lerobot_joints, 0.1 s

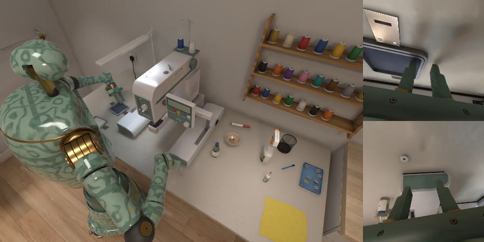R joints 7 71 -32 129 65 -62 33, 368 -279 122, 39 28 -88, -58 82 0, 44. L joints 20 55 -21 55 125 -91 -80, 395 483 20, 13 -56 -82, 97 22 0, 26. Torso joints 383. Base. Camera 111 -714 1014, 40 54 -74, 80 -60 -1
{"right_j1.pos": 7.1, "right_j2.pos": 70.8, "right_j3.pos": -32.3, "right_j4.pos": 129.3, "right_j5.pos": 65.1, "right_j6.pos": -62.0, "right_j7.pos": 32.6, "right_grip.pos": 40, "left_j1.pos": 20.1, "left_j2.pos": 54.6, "left_j3.pos": -21.4, "left_j4.pos": 54.7, "left_j5.pos": 125.4, "left_j6.pos": -90.9, "left_j7.pos": -80.0, "left_grip.pos": 24, "t1.pos": 382.6, "forward.pos": 0.0, "left.pos": 0.0, "turn_left.pos": 0.0}

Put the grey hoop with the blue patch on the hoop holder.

{"right_j1.pos": 7.0, "right_j2.pos": 70.8, "right_j3.pos": -32.3, "right_j4.pos": 129.3, "right_j5.pos": 65.1, "right_j6.pos": -62.0, "right_j7.pos": 32.6, "right_grip.pos": 40, "left_j1.pos": 20.2, "left_j2.pos": 54.2, "left_j3.pos": -21.4, "left_j4.pos": 54.1, "left_j5.pos": 125.0, "left_j6.pos": -90.5, "left_j7.pos": -80.2, "left_grip.pos": 23, "t1.pos": 382.6, "forward.pos": 0.0, "left.pos": 0.1, "turn_left.pos": 0.0}
